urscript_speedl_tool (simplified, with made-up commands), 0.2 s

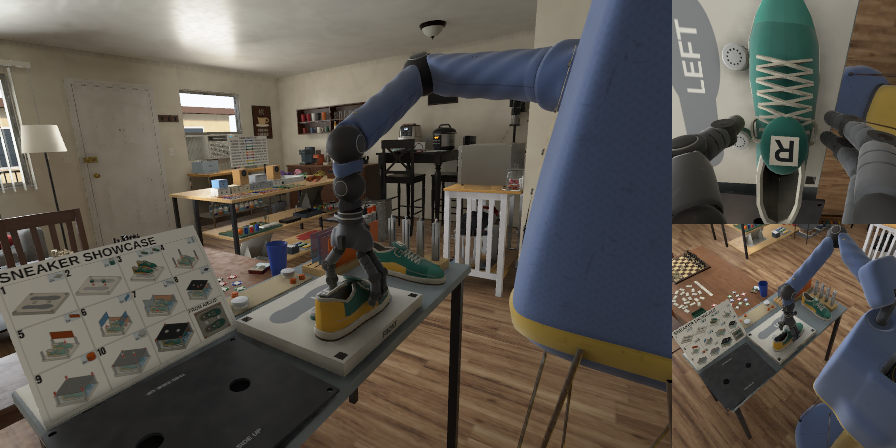R 28 372 848, 1 100 1, 81 0 -59, 104, tips 0 -64 177, 15 63 178, -15 62 178. Base. Camera 476, -1 23 97, 100 4 0

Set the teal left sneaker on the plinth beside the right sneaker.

speedl(in_tool([0.005, 0.002, -0.141, 0.00, 0.00, 0.02]), a=5)
rq_move(79)
set_thumb([0.000, 0.000, 0.000])
set_index([0.000, 0.000, 0.000])
set_middle([0.000, 0.000, 0.000])
set_base([0.000, 0.000, 0.00])
